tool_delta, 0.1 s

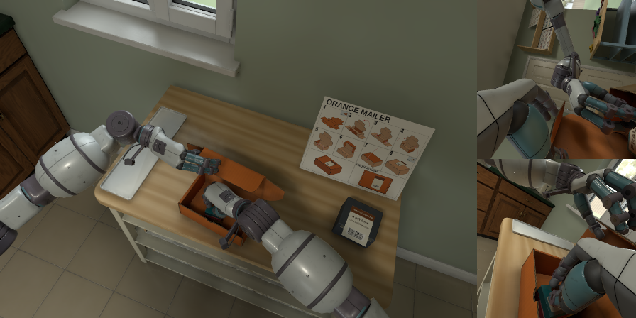R -25 930 455, -16 96 21, -57 -27 78, 5, tips 21 46 153, 30 71 155, 6 72 154. L -47 787 529, 85 49 17, -44 51 74, 65, tips 18 -17 153, 30 -102 155, 6 -103 154. Base. Camera 1823, 5 82 57, 100 -6 0

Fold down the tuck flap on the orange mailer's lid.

R498494512501500500522t499478504i500501499m500500500 L514516516500493509506t497507499i502500500m500500500 B500500500
